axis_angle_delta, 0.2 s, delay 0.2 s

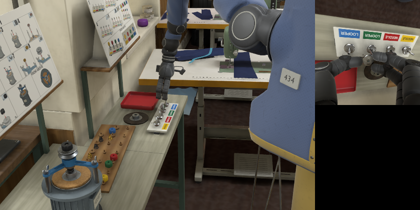R -73 -878 82, 24 2 -97, 74 65 20, 19, tips 0 -22 158, 15 20 160, -15 19 160. Base. Camera 1063 538 936, -55 -71 -44, -78 63 -4

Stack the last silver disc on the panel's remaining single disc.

position: -4.0 -2.1 -0.9; rotation: -0.01 -0.03 -1.00 1.9; gripper: 0.5; thumb: 0.0 0.2 -0.1; index: 0.0 -0.2 -0.1; middle: 0.0 -0.3 -0.2
base: 0.0 0.0 0.0
